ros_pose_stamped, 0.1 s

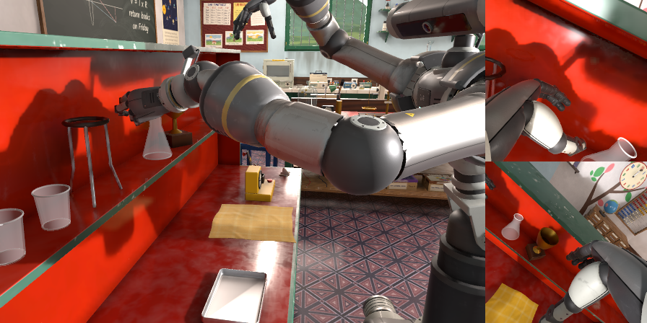R 584 -173 1343, 0 0 -100, 100 0 0, 81, tips 13 -10 103, 18 89 104, 3 90 105, -11 90 102, -24 88 86. L 778 136 1183, 46 -78 -42, -86 -50 0, 50, tips 13 -8 105, 19 -71 106, 6 -71 105, -8 -34 55, -18 -33 50. Camera 438 846 1291, 17 -94 -28, -98 -17 0
right_pose: {position: {x: 0.5837, y: -0.1733, z: 1.3434}, orientation: {x: -0.707, y: -0.707, z: -0.002, w: 0.000}}
right_gripper: {position: 0.0806}
right_thumb: {thumb_x: 0.0125, thumb_y: -0.0104, thumb_z: 0.1033}
right_index: {index_x: 0.0178, index_y: 0.0890, index_z: 0.1043}
right_middle: {middle_x: 0.0033, middle_y: 0.0896, middle_z: 0.1053}
right_ring: {ring_x: -0.0106, ring_y: 0.0899, ring_z: 0.1022}
right_little: {little_x: -0.0237, little_y: 0.0878, little_z: 0.0858}
left_pose: {position: {x: 0.7784, y: 0.1360, z: 1.1827}, orientation: {x: 0.730, y: -0.421, z: 0.467, w: 0.268}}
left_gripper: {position: 0.0504}
left_thumb: {thumb_x: 0.0125, thumb_y: -0.0078, thumb_z: 0.1047}
left_index: {index_x: 0.0194, index_y: -0.0708, index_z: 0.1056}
left_middle: {middle_x: 0.0056, middle_y: -0.0709, middle_z: 0.1055}
left_ring: {ring_x: -0.0080, ring_y: -0.0341, ring_z: 0.0553}
left_little: {little_x: -0.0183, little_y: -0.0328, little_z: 0.0503}

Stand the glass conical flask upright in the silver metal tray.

right_pose: {position: {x: 0.5839, y: -0.1732, z: 1.3433}, orientation: {x: -0.707, y: -0.708, z: -0.002, w: 0.000}}
left_pose: {position: {x: 0.7780, y: 0.1164, z: 1.1774}, orientation: {x: 0.731, y: -0.421, z: 0.466, w: 0.269}}
left_thumb: {thumb_x: 0.0126, thumb_y: -0.0079, thumb_z: 0.1047}
left_index: {index_x: 0.0194, index_y: -0.0710, index_z: 0.1056}
left_middle: {middle_x: 0.0055, middle_y: -0.0711, middle_z: 0.1055}
left_ring: {ring_x: -0.0081, ring_y: -0.0342, ring_z: 0.0553}
left_little: {little_x: -0.0182, little_y: -0.0332, little_z: 0.0505}
